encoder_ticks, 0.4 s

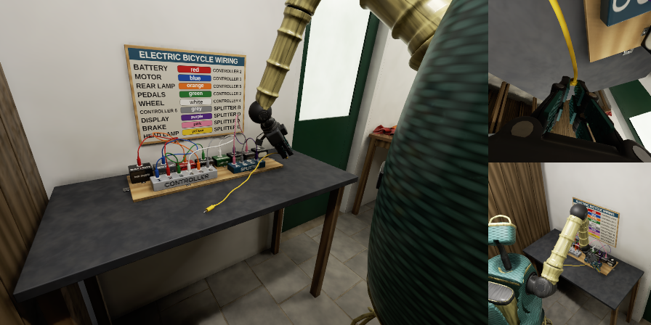R joints 137 13 -3 118 -64 -52 15, 569 -452 107, -26 -58 -77, 58 -73 35, 11. Torso joints 659. Base. Camera 194 379 408, 54 -75 -37, -80 -59 3
3603,2197,2015,3394,1315,1451,2213,11,659,0,0,2048

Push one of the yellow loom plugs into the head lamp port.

3649,2253,1993,3391,1340,1543,2295,6,659,0,0,2048
